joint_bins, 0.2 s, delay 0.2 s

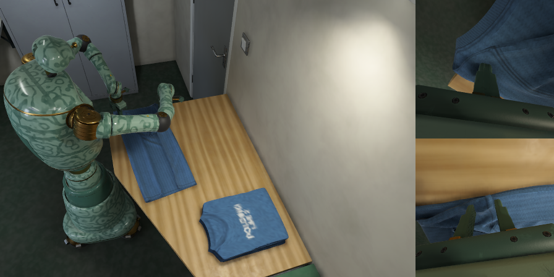R joints 75 23 -89 75 103 -94 95, 520 -122 67, -1 1 -100, -23 -97 0, 36. L joints 87 27 -124 111 86 -70 115, 350 120 17, 0 1 -100, 5 -100 -1, 0. Torso joints 381. Base. Camera -190 -1143 1381, 46 44 -77, 74 -67 5

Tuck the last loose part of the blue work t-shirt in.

125 127 128 125 124 132 125 83 128 128 128 128 128 128 128 0 128 128 128 128
